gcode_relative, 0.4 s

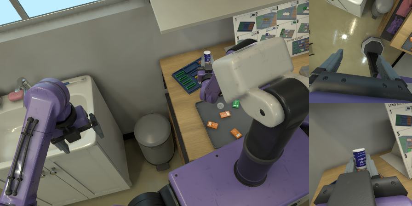R 661 -256 928, 89 -45 -3, -45 -89 0, 31. L 340 341 1205, 0 0 -100, 0 -100 0, 94. Base. Camera -71 197 1827, 56 -12 -82, -39 -91 -14

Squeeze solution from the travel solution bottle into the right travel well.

T1 G91 G1 X0.0 Y0.0 Z0.0 A0.0 B0.0 C0.0 S1.0
